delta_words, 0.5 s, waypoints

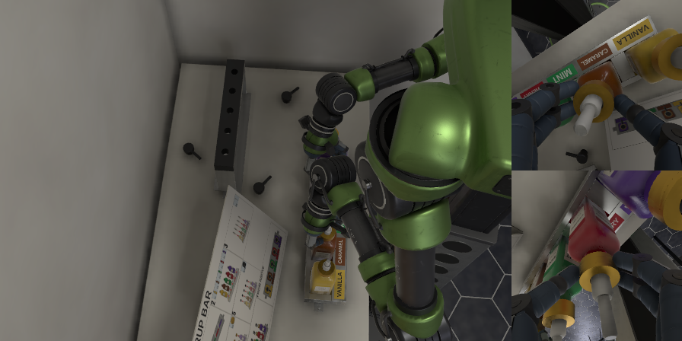R 163 1361 629, 25 96 -16, 79 -10 61, 33, tips 0 -25 145, 12 24 146, -12 26 147. L 149 1354 453, 22 98 2, -62 15 -77, 35, tips 0 26 146, 12 -26 147, -12 -25 147. Base. Camera 1548, -1 91 41, 100 1 0

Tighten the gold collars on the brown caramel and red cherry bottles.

R right 2 near 2 ccw 56 open 6t500497500i500503500m500503500 L left 1 away 1 cw 31 close 4t500499500i500503500m500502500 B500500500
